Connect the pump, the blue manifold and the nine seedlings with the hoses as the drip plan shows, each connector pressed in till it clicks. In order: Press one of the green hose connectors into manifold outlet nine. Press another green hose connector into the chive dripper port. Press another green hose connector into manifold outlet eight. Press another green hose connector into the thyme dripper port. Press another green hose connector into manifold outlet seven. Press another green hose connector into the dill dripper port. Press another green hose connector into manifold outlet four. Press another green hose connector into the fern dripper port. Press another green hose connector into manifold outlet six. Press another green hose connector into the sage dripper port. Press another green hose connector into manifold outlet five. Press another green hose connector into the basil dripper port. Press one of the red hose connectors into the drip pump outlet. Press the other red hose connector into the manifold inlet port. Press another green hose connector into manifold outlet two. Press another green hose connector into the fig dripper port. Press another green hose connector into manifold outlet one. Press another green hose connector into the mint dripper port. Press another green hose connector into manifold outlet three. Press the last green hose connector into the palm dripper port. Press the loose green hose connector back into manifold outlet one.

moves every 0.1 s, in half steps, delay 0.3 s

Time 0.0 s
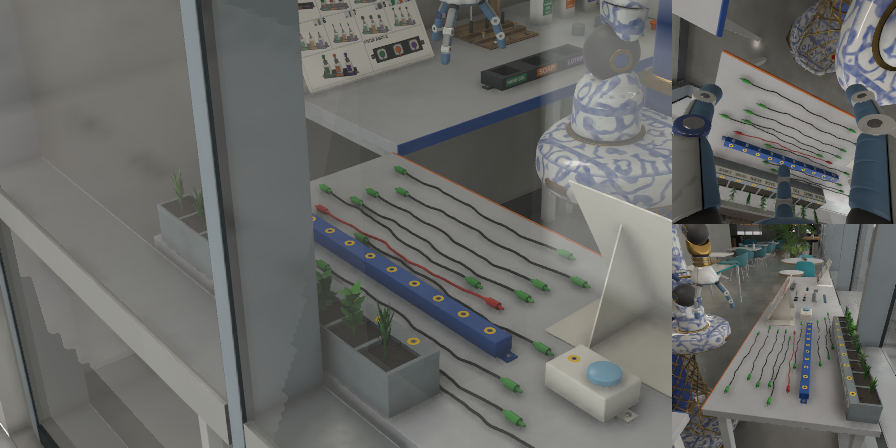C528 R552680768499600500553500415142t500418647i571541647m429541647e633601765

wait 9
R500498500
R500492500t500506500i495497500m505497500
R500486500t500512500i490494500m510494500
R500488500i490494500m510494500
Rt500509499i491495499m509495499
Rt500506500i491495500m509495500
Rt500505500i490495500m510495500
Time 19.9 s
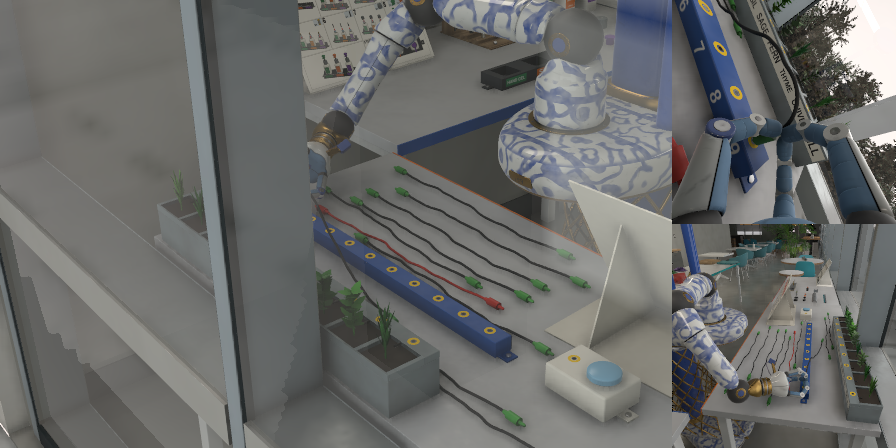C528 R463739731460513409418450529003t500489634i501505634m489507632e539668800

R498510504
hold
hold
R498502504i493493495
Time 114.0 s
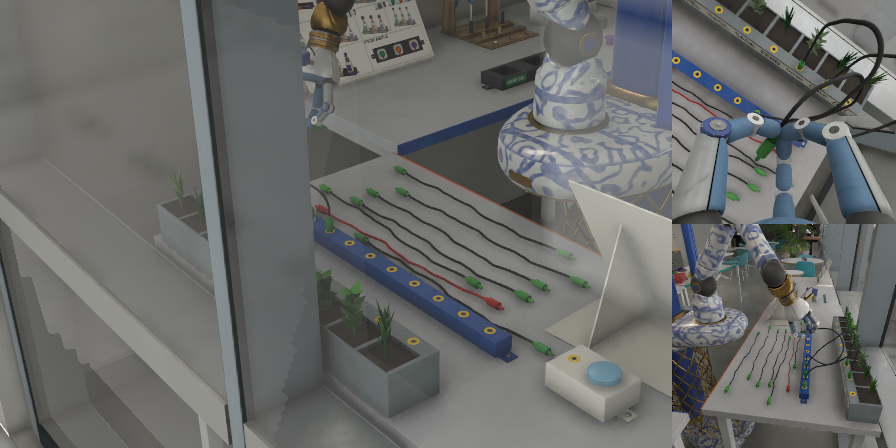C528 R470697717467581452429512570001t500487632i501502633m491505632e559602731

R359506499446498563500t500507496i489492490m509495493
R375542495451502550500t500506497i491493492m507496495
R399580491461504537500t500504498i494495495m504498497
R434610490476504524500t500503499m504498498
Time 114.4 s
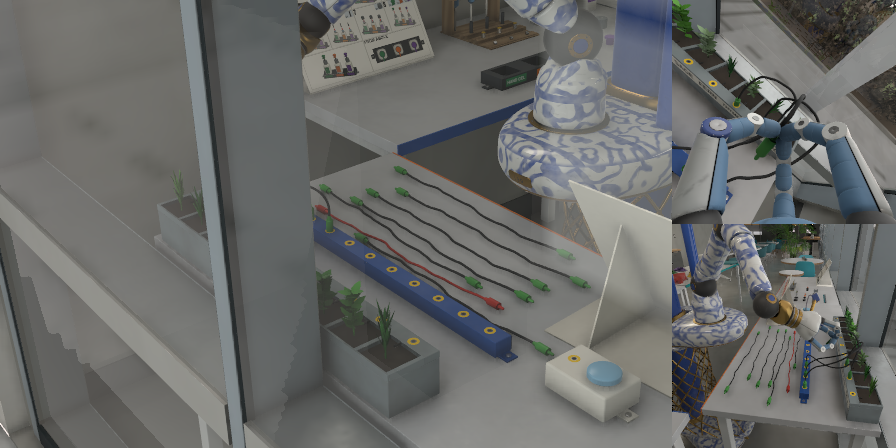C528 R441692719443541429420493560001t500487632i501502633m491505632e543614745

R464624492488502512500
R485604493
R496574494t500504498m505498497
R501540494t500505497i493494494m506497496
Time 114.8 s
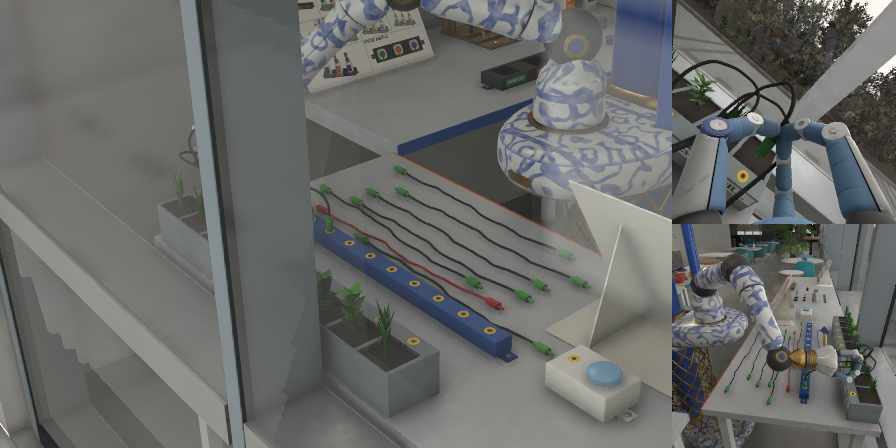C528 R423708719437511423422489562002t500486632i501502634m490505632e525645754

Ri493494493
hold
hold
Ri493495494
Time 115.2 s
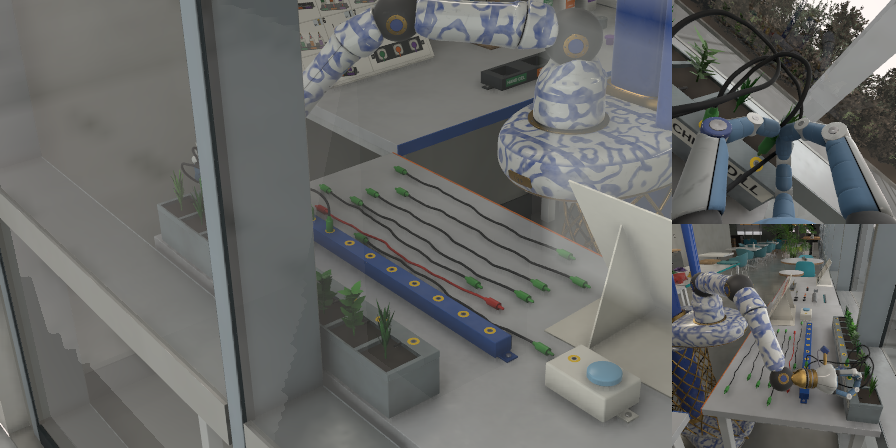C528 R421720718437510423423489562002t500486632i501502634m490505632e521660755

hold
R501500498
hold
R499500497
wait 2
R506500511
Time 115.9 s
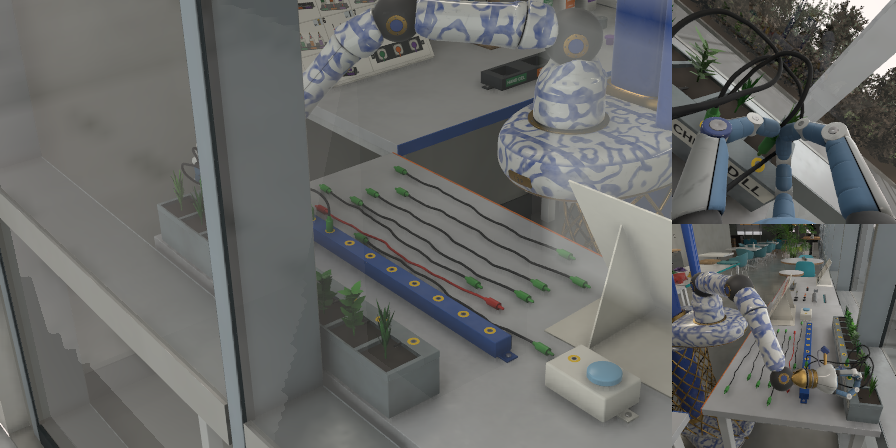C528 R422721718437510423423489563002t500486632i501502634m490505632e521660755

R510500520
R509500518
hold
R500500500
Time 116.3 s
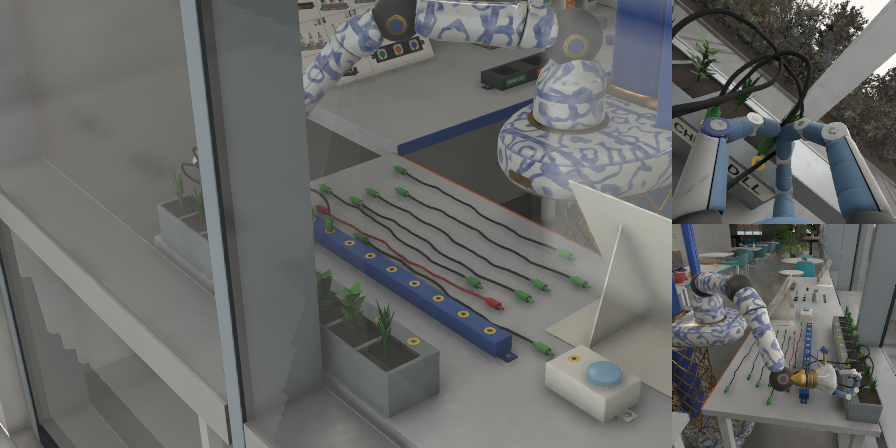C528 R422721719436510423423490563002t500486632i501502634m490505632e521660755

hold
hold
R495502496502520501500e503474479
R493508490506538501500
R498508490507530499500i493494493
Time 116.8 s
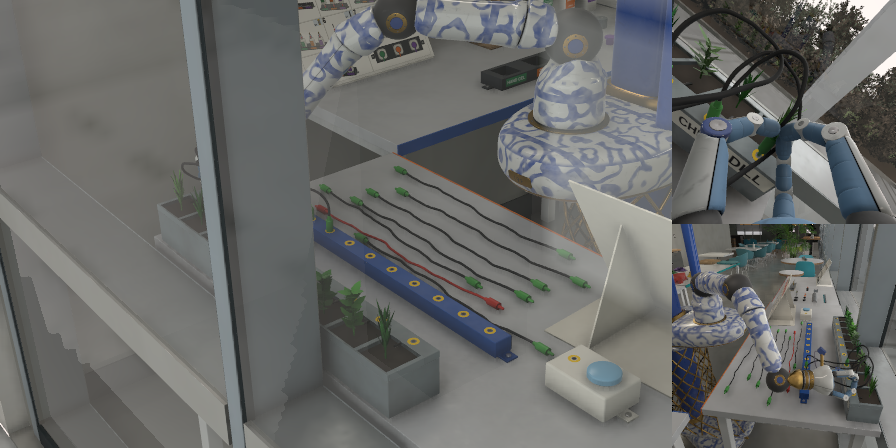C528 R423721720437510423423490563002t500486632i501502634m490505632e521659757

Rt500506497i491493492m507496495
Rt500505497i493494493m506497496
Ri493495494
hold
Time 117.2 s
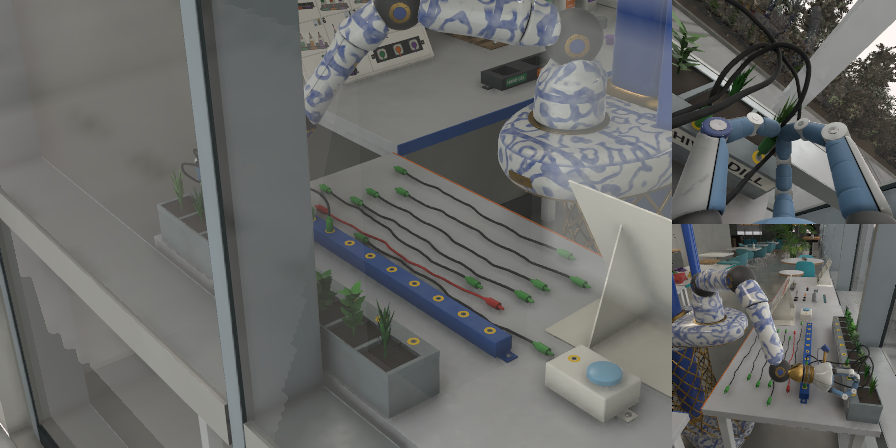C528 R422722719424512436435487575002t500486632i501502634m490505632e522653752

hold
hold
hold
R497504501
R495508502
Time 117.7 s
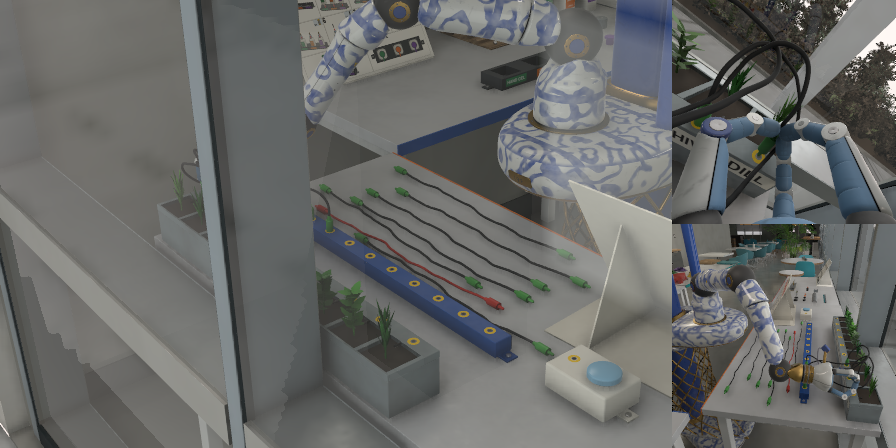C528 R422722719424512436435487575002t500486632i501502634m490505632e522653752

R493512501
R492514498
R492512498
R494512499i493494493
R499510502499502497500t500506496i491493492m507496495
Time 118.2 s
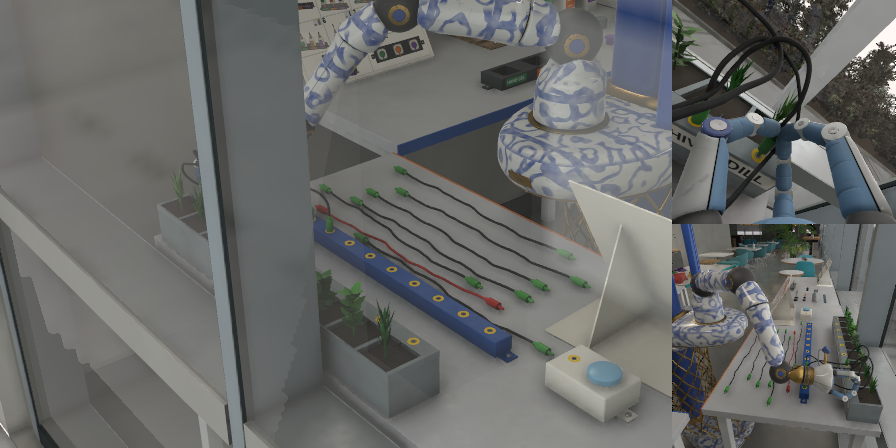C528 R421724720424512436435487575002t500486632i501502634m490505632e522655752

R505508504t500507496i490493491m509495494
R510508507497500497500t500508495i489492489m510495493
R511508510495500496500t500509494i488491488m511494492
R509508509495500496500t500510494i487491487m512493491
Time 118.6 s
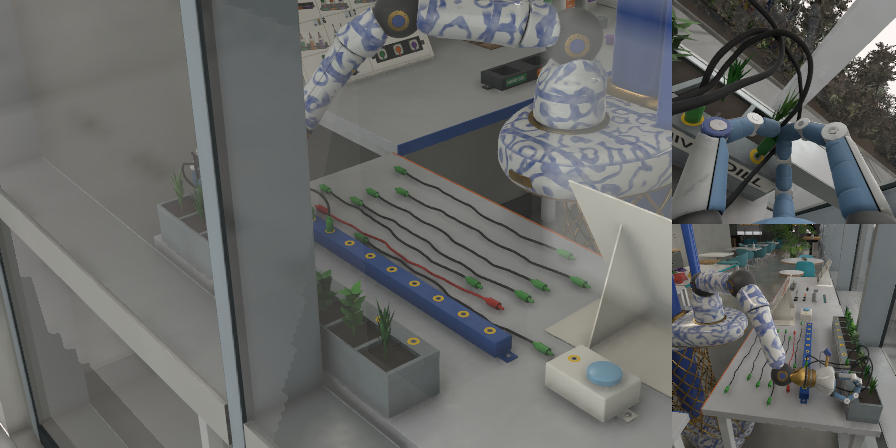C528 R419725719424512436435488575002t500486632i501502634m490505632e521657752

R506508505
hold
R502506501
hold
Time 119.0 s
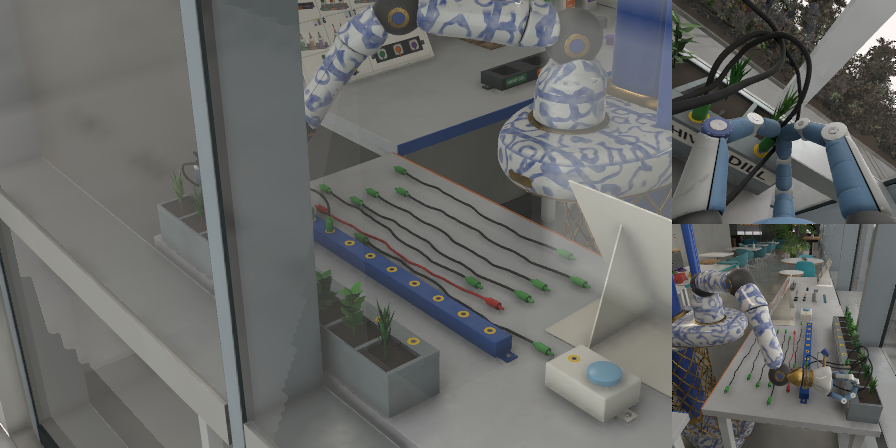C528 R421725721424512436435491576002t500487632i501502634m490505632e522656753

hold
R501506498520496514500
R503506495539494529500
R503506493549492538500
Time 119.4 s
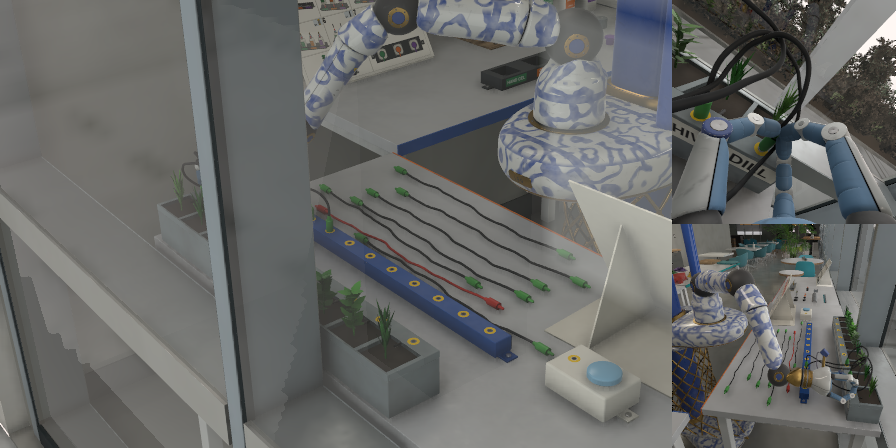C528 R421725721424512436435492576001t500487633i501502634m490505632e522656753

R501506494545492536500
R499506497528496524500
R500506500513498510500i487490487
R501506503504500502500
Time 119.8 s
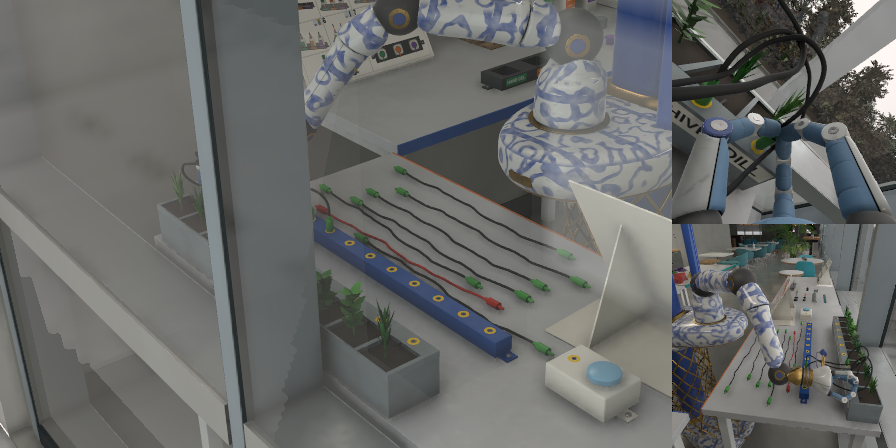C528 R422725720424513436436465569001t500487633i501503634m490505632e522656751

R499506502
hold
hold
R502504505t500512492i485489484m515492488
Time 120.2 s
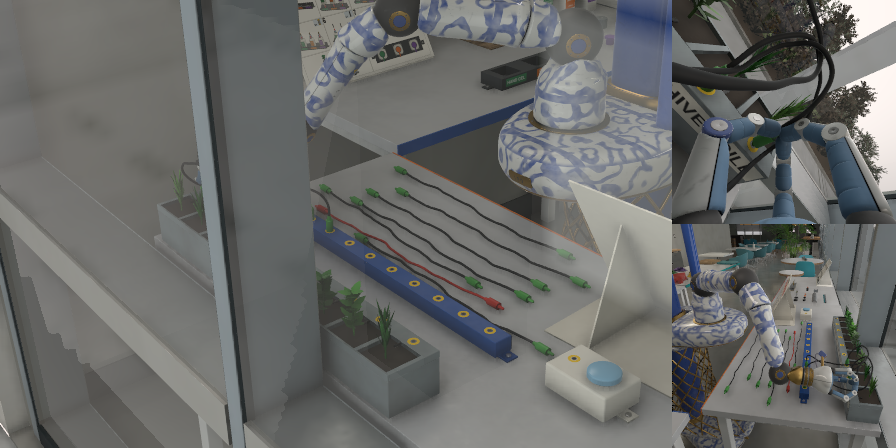C528 R422725719424513436439450562001t500487633i501503633m490505632e522656749

R501504507t500518487i478485474m522488479
R501506507t500520484i476484469m525486475
R500512504
R501518503i477483470
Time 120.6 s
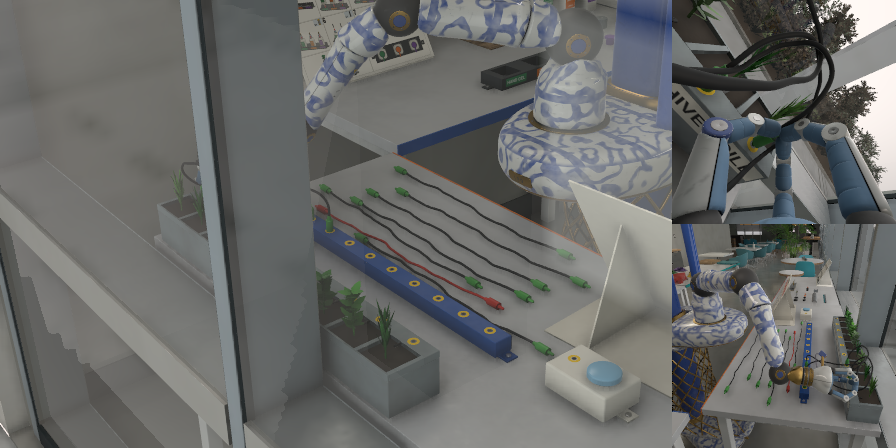C528 R422725719424513436439450562001t500487632i500503633m490505632e522656749

R501522503t500517487i479485475m521488478
R500524504t500515489i481486479m518490482
R500524504t500513491i484487483m516491485
R499518502t500510493i487489487m513493489
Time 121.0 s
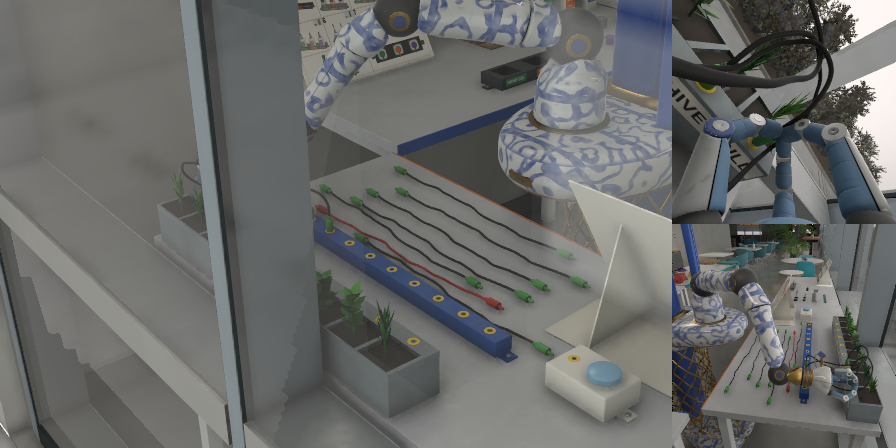C528 R422725720424512436439450562000t500489632i500503633m492504633e521656750

Rt500508495i490491491m509494492
Rt500505497i494492494m506496495
Rt500504497i495493495m504497496
R498516504t500504497i495494495
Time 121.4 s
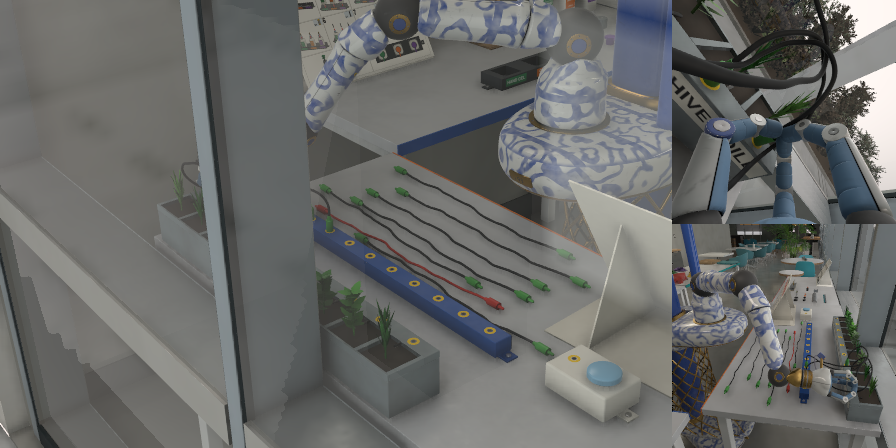C528 R422727720424512436439450562000t500489633i500504633m492505633e521658750

R498508504t500501498i500497497m502498497
R498500504t500502499i504499498m501499498
R499494502t500496499i513504499m494502499
R501492503t500490500i519507500m489505500
R499492502t500484500i525510500m486507501
R500496500t500485500i523509500
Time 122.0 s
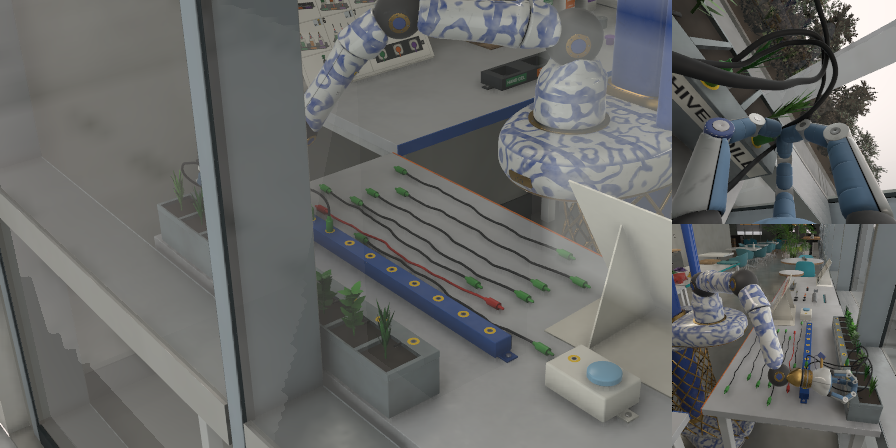C528 R422727720424513436439450562001t500488633i501504633m492505632e521657750

Rt500494499i518507499
Rt500501499
Ri505502500
Ri496499501
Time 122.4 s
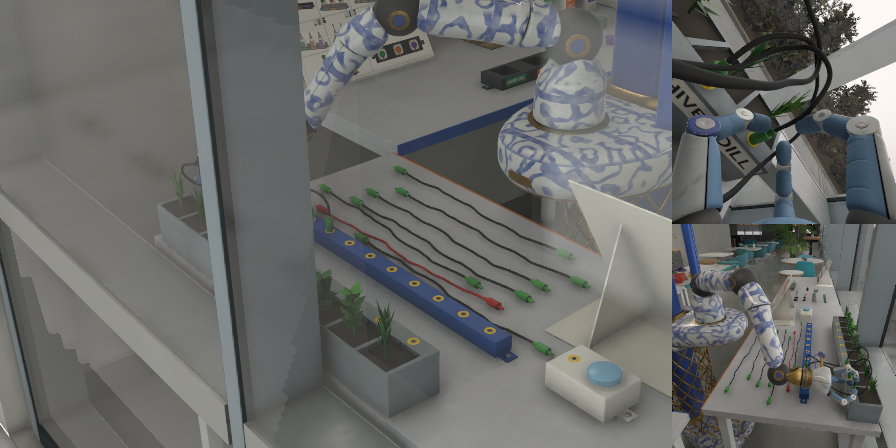C528 R422726721424513436439450562034t500473633i522513632m480511632e522656750

R502498501i492497502
R510494507i491496501
R520492518i492496501
R534488531i494497500
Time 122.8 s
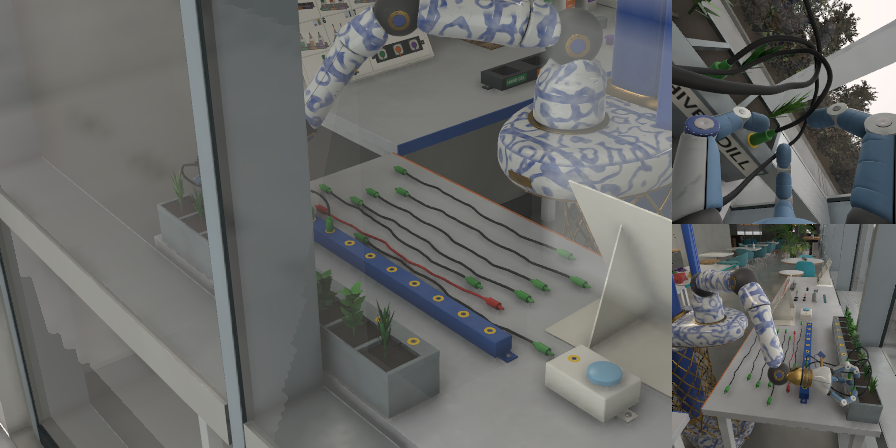C528 R422726721424513436439450562042t500474632i532517631m478512633e522656750

R547488541i498499500m501499500
R559486549t500503499i496498498m506497498
R562478551t500505497i495497496m509495496
R547436537t500499500i501501500m499501500
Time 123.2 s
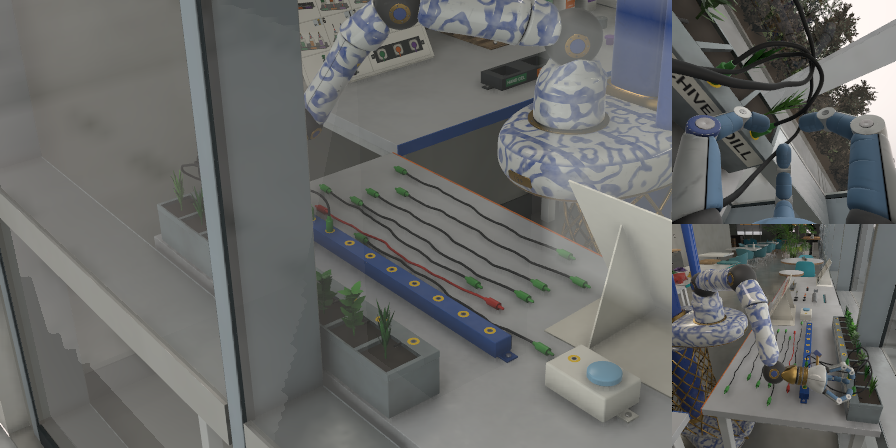C528 R426724724424513436439450562035t500474632i522513633m478513633e523652751

R528392520500500500500e538408493
R523376513502500501500t500496502
R532386512506500496500
R564418510523502480500
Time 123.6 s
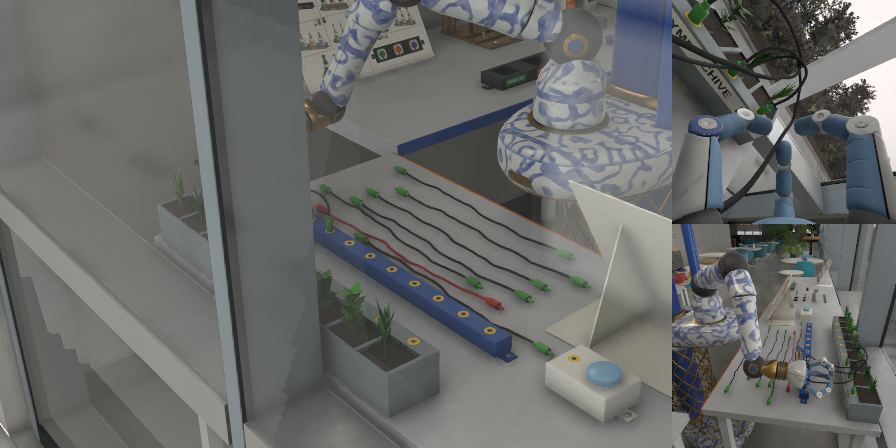C528 R437717733424513437440450562025t500478631i518510630m484509630e526641756

R595450500538502460500
R608476477542500451500
R597490461538498451500
R569496459523498464500t500501500
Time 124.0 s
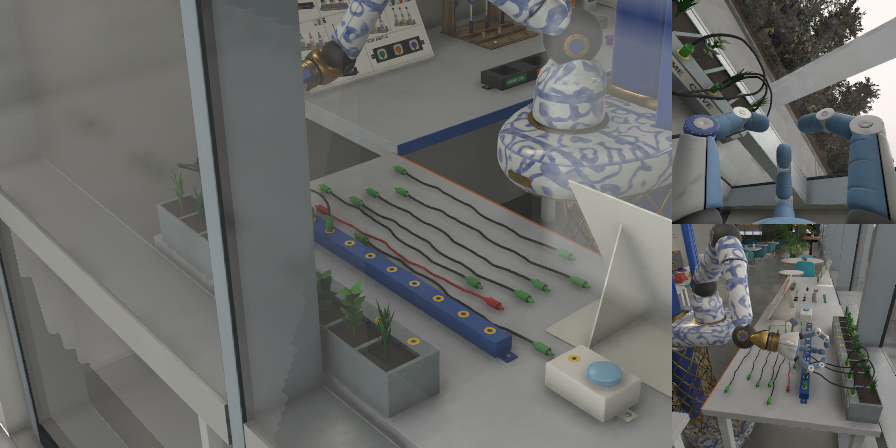C528 R445696736424522439438449559035t500474633i522513632m478513632e539619752

R542496466508498482500
R518500480
hold
R501500498501498498500
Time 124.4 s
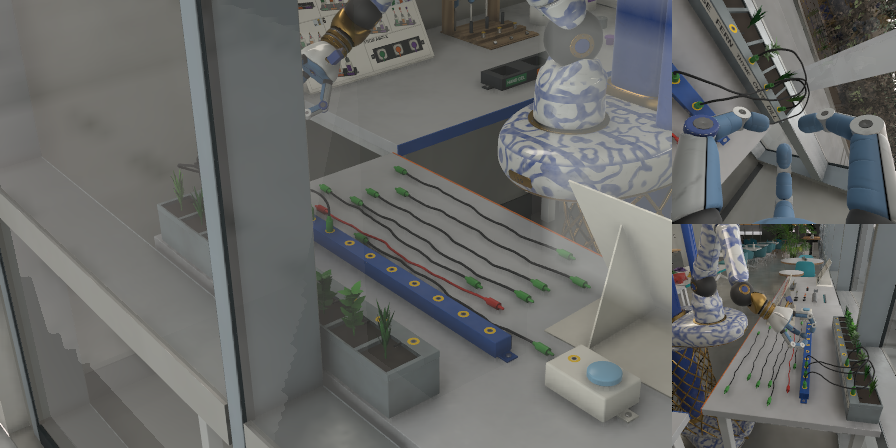C528 R463694731435555448424456548035t500474633i522513632m478513632e560600744

hold
hold
hold
hold
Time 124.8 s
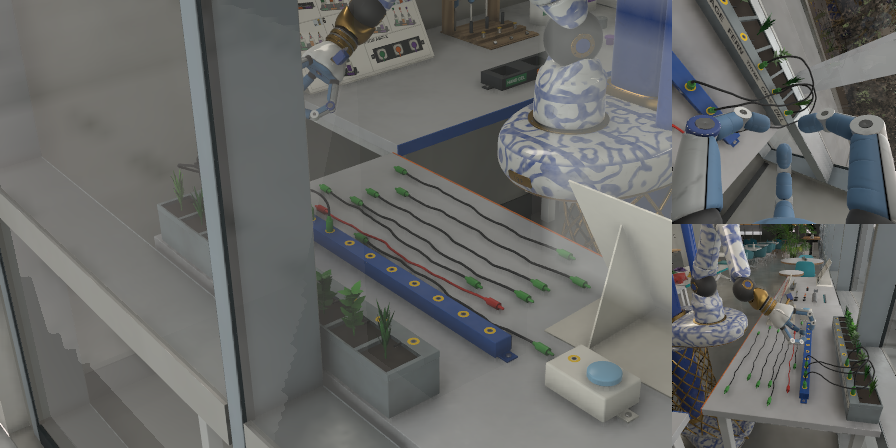C528 R467694728438559448422459547034t500475633i522513632m478513632e562599743

R499500502
hold
hold
hold
B496501500
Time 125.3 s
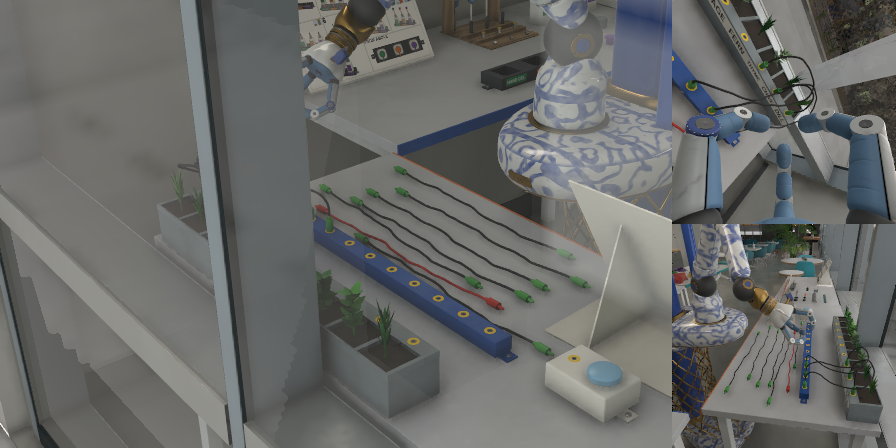C528 R467694728438559448422459547034t500475633i522513632m478513632e562599743

B484503500
B469506500
B459508500
B460508501
B471506501
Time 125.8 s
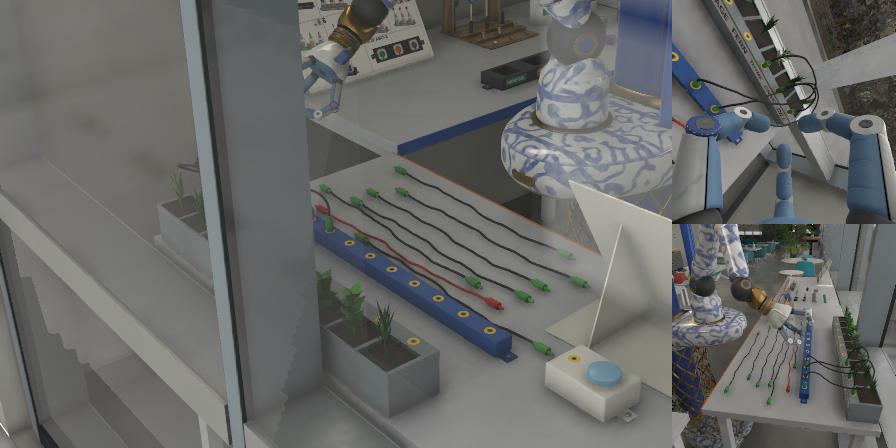C528 R470694729439559448421459547034t500475633i522513632m478513632e564599744

hold
hold
hold
hold
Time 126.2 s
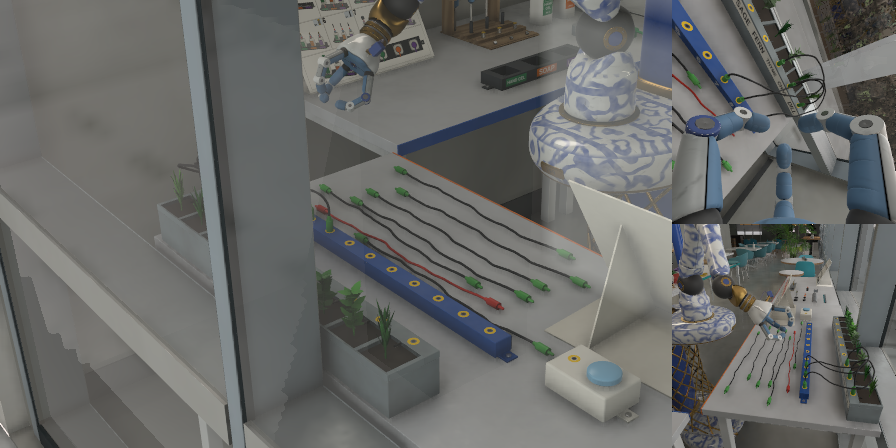C528 R484693735438559448422459547034t500475633i522513632m478513632e578599750

hold
hold
hold
hold
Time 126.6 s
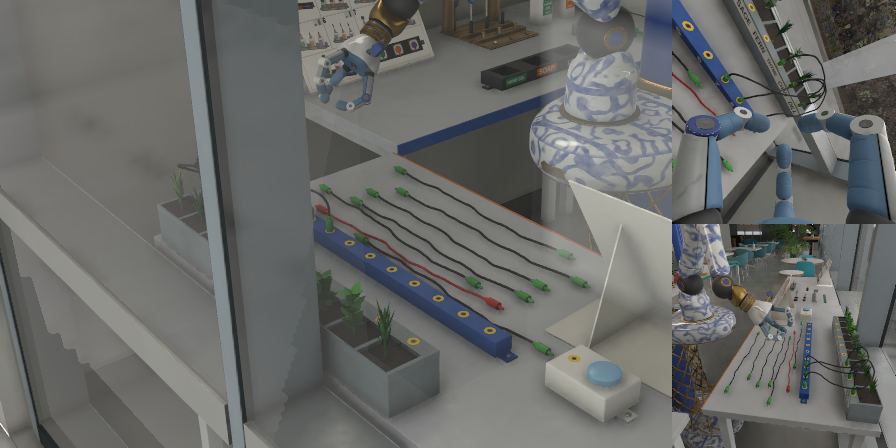C528 R484694735438559448422459547034t500475633i522513632m478513632e579599751

R513488501501500498500
R528478497499504493500
R551484475496514472500
R564498452490526449500
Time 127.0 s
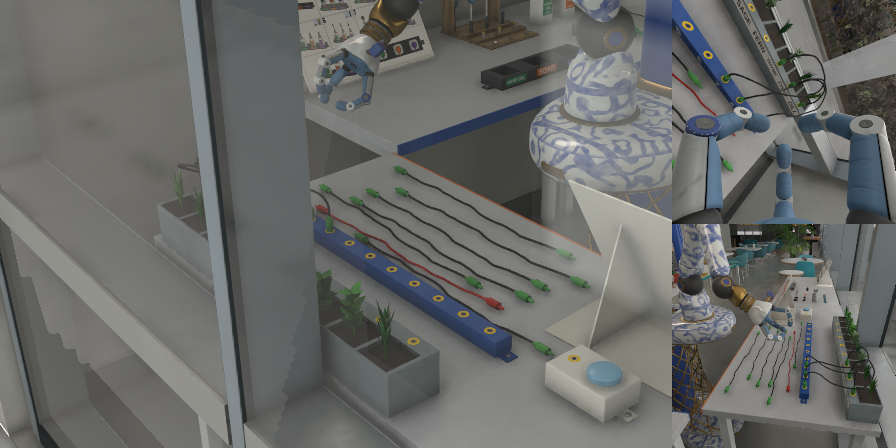C528 R484694735438559448421459547034t500475633i522513632m478513632e579599751

R563514439489540438500
R559524435490548436500
R556532431493554439500
R556536427496558441500
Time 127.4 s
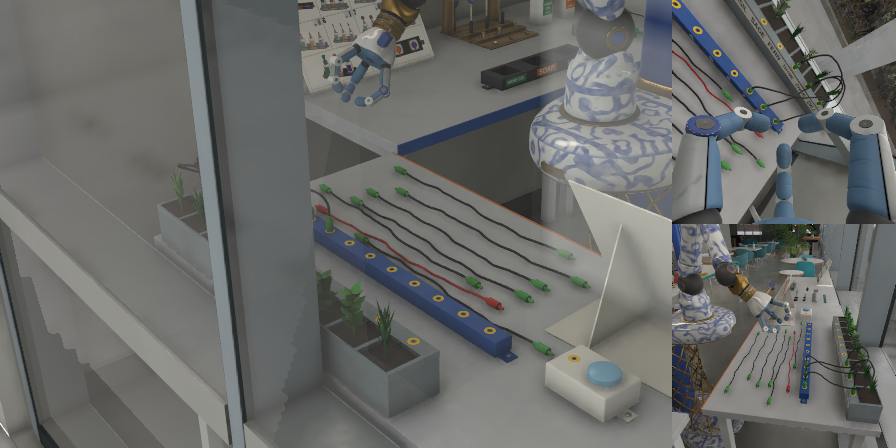C528 R495692729448571452421481559034t500475633i522513632m478513632e588595750

R558544423499562445500
R557550419502566448500
R559554415508570455500
R559556410512572459500e514538383
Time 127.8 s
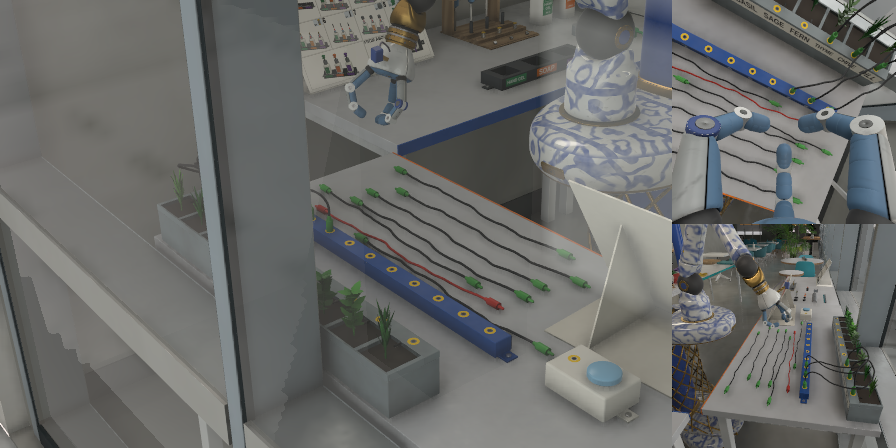C528 R507699715465587465449513585034t500475633i522513632m478513632e593593742

R560560409518574466500
R558564408521576474500
R556566411523578484500
R555568413522578490500
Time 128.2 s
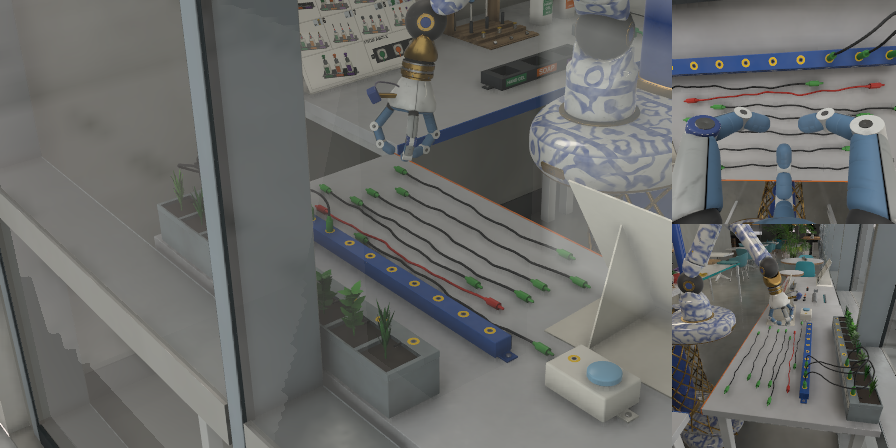C528 R518709699480596481493518598034t500475633i522513632m478513632e594599723

R554572412519580498500
R553576414515578505500
R550580420507568508500
R543582430500554509500e548596439
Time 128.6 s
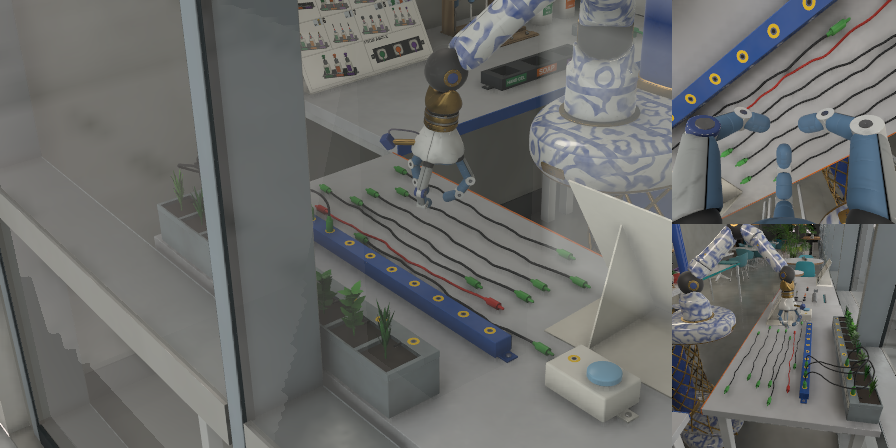C528 R531723681490599504548501588034t500475633i522513632m478513632e602614696

R529568452497532507500e535576459
R516550474
R506524492497502501500
hold
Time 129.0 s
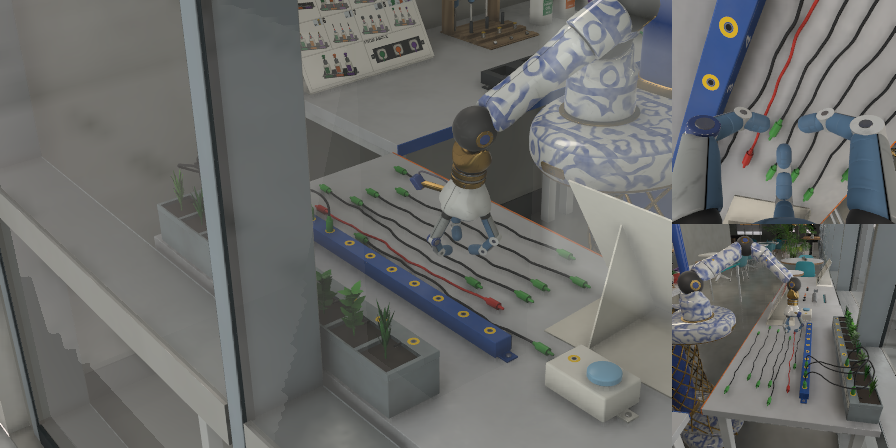C528 R542742664491598516585499553034t500475633i522513632m478513632e612635679

hold
hold
hold
hold
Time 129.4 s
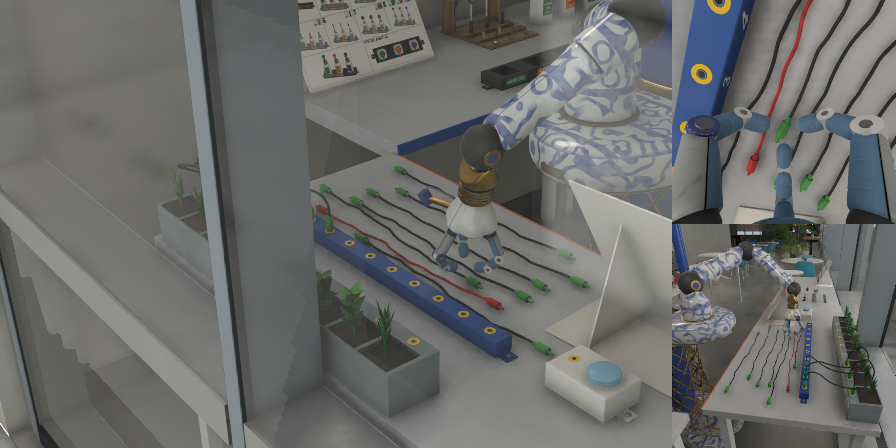C528 R543747661490598515586501551034t500475633i522513632m478513632e614641676

R499500502
hold
hold
R500498500
hold
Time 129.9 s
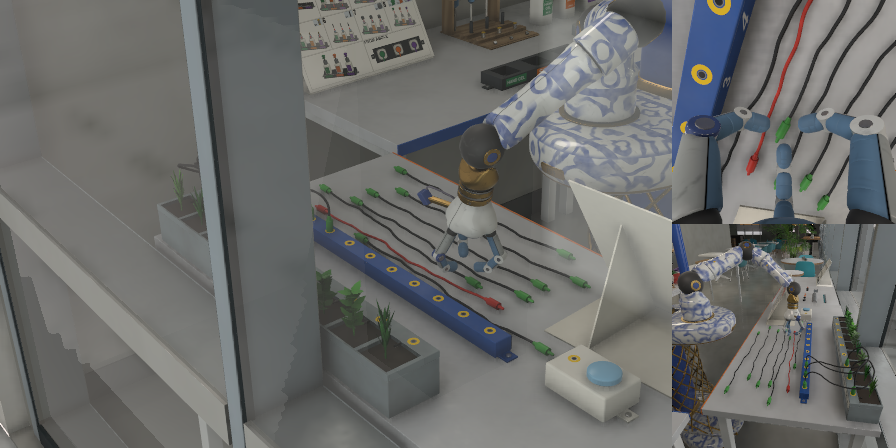C528 R543747662490598515586501551034t500475633i522513632m478513632e614641676

hold
R510522516500496500500i500499500
R518544528498492499500t500503498i496497498m504498498
R514548522t500502500i499499500m501499500
R505538509t500502499i498499499m502499499
R502528501500498500500t500504499i495497498m505497498
R500520500t500503501i497498501m503498501
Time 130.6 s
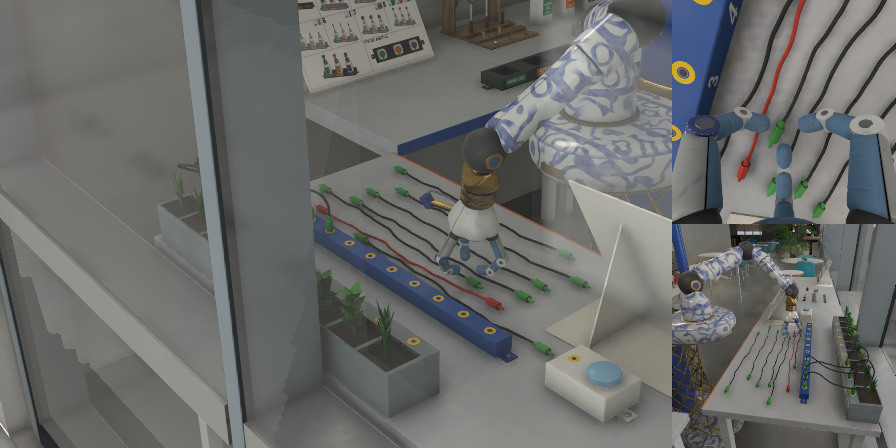C528 R545751664490598514585501553033t500475632i521512632m479512632e614641676

R497512501t500503501
Rt500503501i498499502
R493512501t500504501i496498501m501498503
R493512501t500504500i496498500
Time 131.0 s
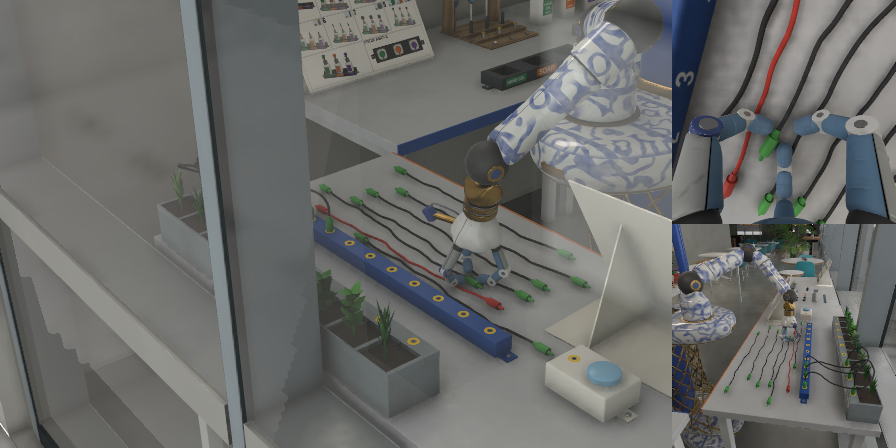C528 R546756665490599514584501555026t500478631i518510631m482511630e613644675

R493510501t500504500i495498500
Rt500504500i495497500m501497502
R493512501t500504500
Rt500504500i495497500m501497502
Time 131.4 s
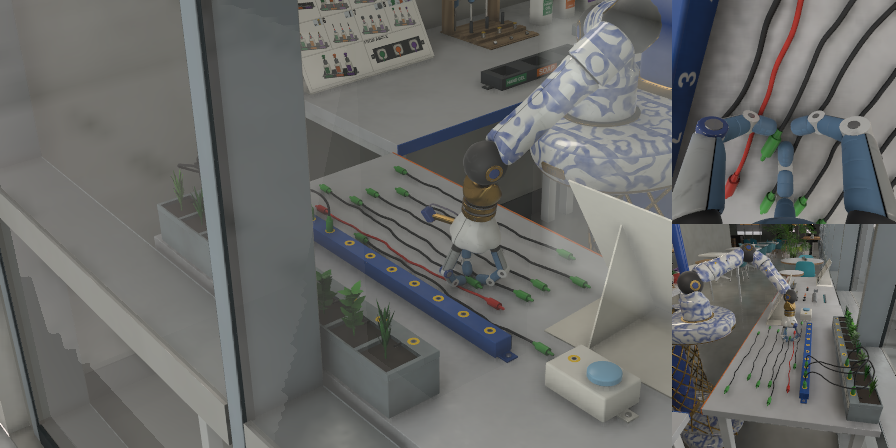C528 R546756665491599513584501555020t500482633i515508633m484512630e612644675

R496510500t500499500i495497499
Ri495497499
Ri495497499m501496502
R495510502i495497499
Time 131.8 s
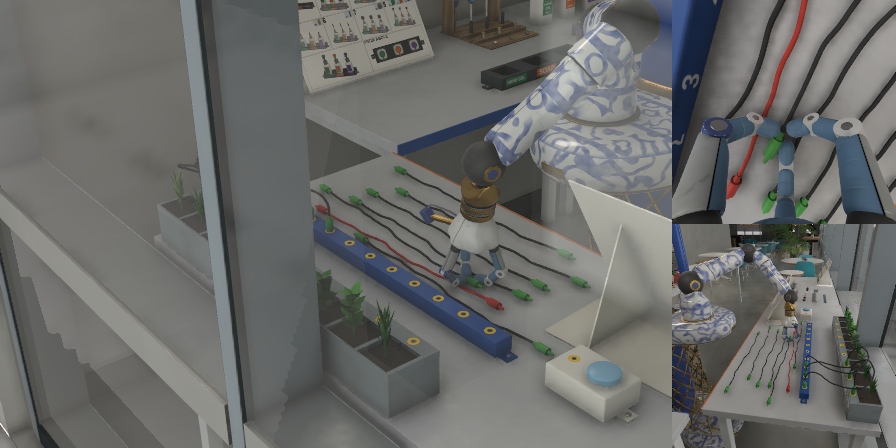C528 R545756664491599513584501555013t500487632i511506633m486512630e612644675

Ri495497499
Ri495497499m501496502
Ri495497500
hold
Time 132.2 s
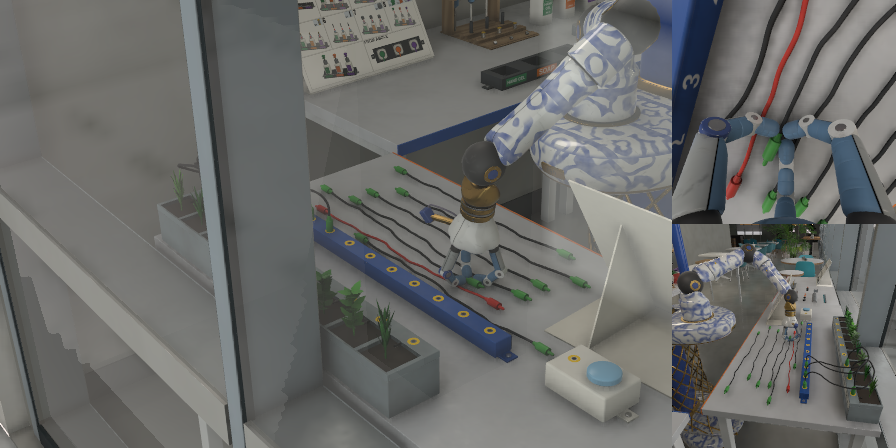C528 R545756664491599513584500555009t500485632i506504633m487511631e612644675

Rm501496502
Rm502497501
Rm502497501
Rm502497501
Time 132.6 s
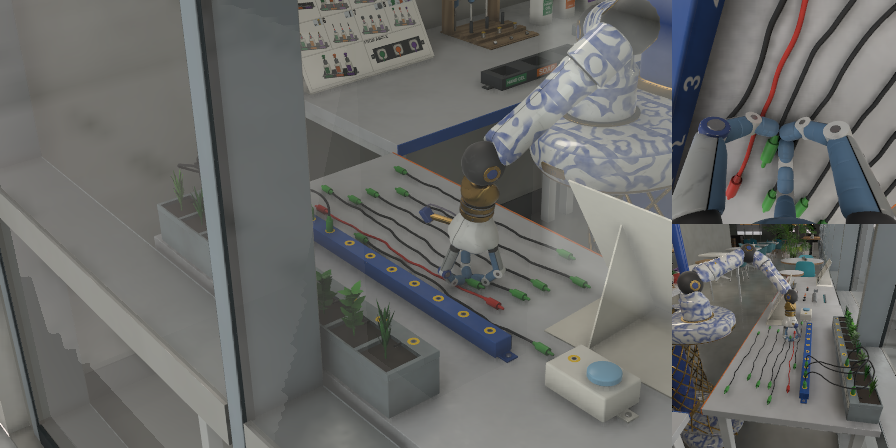C528 R545756664491599513584501555006t500485632i503502633m488509631e612644675

Rm502497501
Rm502497501
R497508501m503497501
R497504501m503496501
R497500501
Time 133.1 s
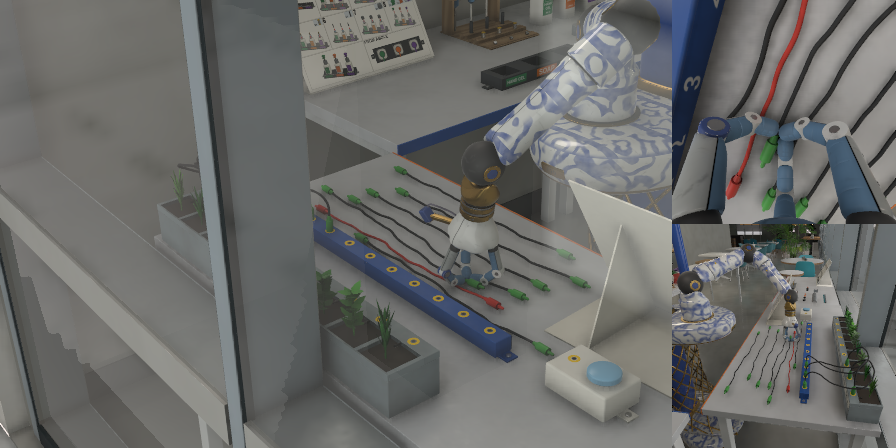C528 R545756665491599513584501555004t500485633i502502633m490508632e612644675

R497494501m504496500
R497484501m505496499
R499472502
R497462501500496500500m506496498
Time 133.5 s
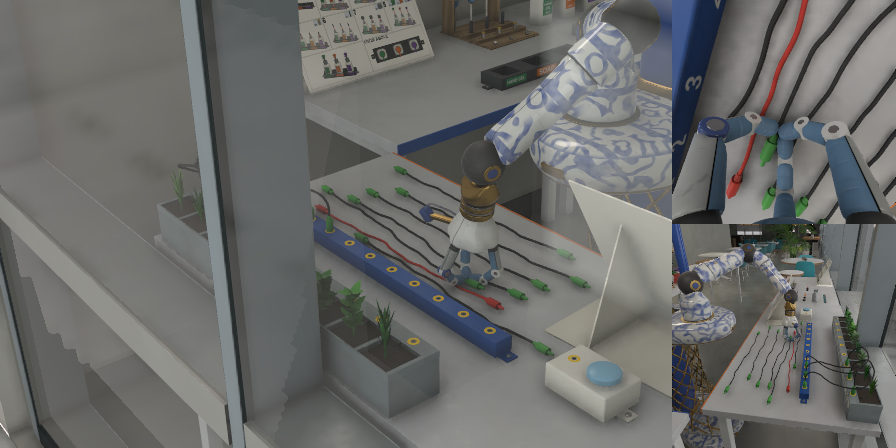C528 R545756664491599513584501555003t500484633i502501634m491507633e612644675

R489454499501486498500m506496498
R476444500501460498500m507496498
R464440501501434503500m507495498
R462446502495422515500t500503498i495499496m504497496
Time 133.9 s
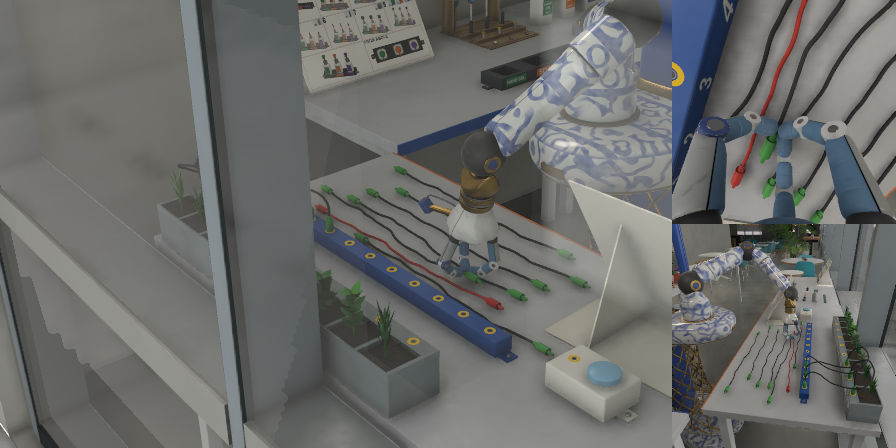C528 R544751665490599513583501555003t500484633i503500635m492505635e613641677

R462458502489422528500t500506497i491497493m509495492
R462468502486426540500t500509495i487495490m512493489
R461474504489430548500t500511493i485494487m515492487
R460478506495434555500t500511493i484493486m516491486
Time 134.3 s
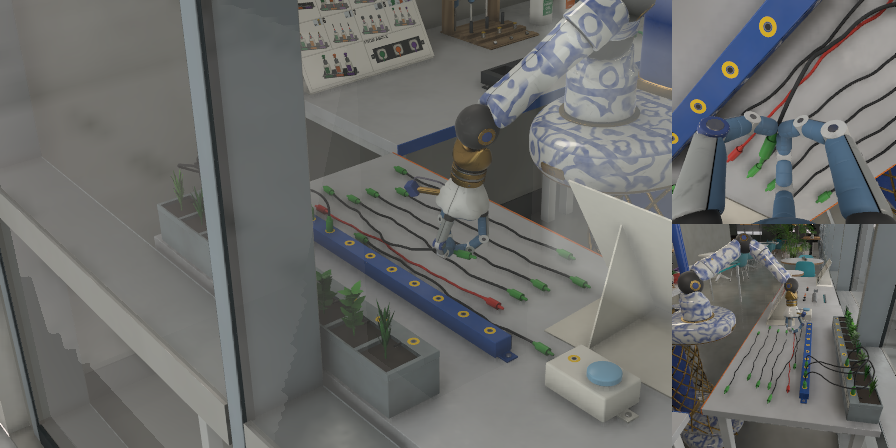C528 R538739664482598507555504583002t500484633i504500635m493504636e611630682

R458480505500436562500
R457480502505440566500
R458482496506446569500
R460492497506456573500e469552462
